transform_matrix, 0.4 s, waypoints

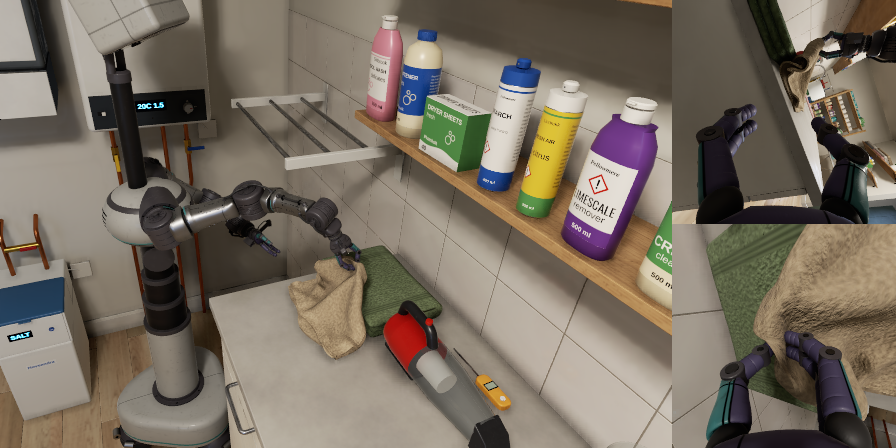R 446 -456 116, 46 -24 -86, -87 6 -48, 4, tips 0 -10 97, 8 5 96, -8 5 97. L 321 -176 23, 38 -92 -8, -43 -25 87, 45, tips 0 29 96, 8 -28 97, -8 -28 97. Camera -66 -1328 843, 40 76 -51, 90 -43 6
right matrix: -0.166 -0.874 0.457 0.446 -0.969 0.059 -0.239 -0.456 0.182 -0.483 -0.857 0.116; gripper: 0.004; thumb: 0.000 -0.010 0.097; index: 0.008 0.005 0.096; middle: -0.008 0.005 0.097
left matrix: 0.818 -0.433 0.378 0.321 0.293 -0.251 -0.923 -0.176 0.495 0.866 -0.078 0.023; gripper: 0.045; thumb: 0.000 0.029 0.096; index: 0.008 -0.028 0.097; middle: -0.008 -0.028 0.097

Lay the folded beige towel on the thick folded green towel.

right matrix: -0.173 -0.857 0.486 0.454 -0.966 0.051 -0.252 -0.456 0.191 -0.513 -0.837 0.117; gripper: 0.000; thumb: 0.000 0.015 0.080; index: 0.008 -0.013 0.086; middle: -0.008 -0.015 0.085
left matrix: 0.817 -0.435 0.379 0.321 0.295 -0.250 -0.922 -0.177 0.496 0.865 -0.076 0.023; gripper: 0.046
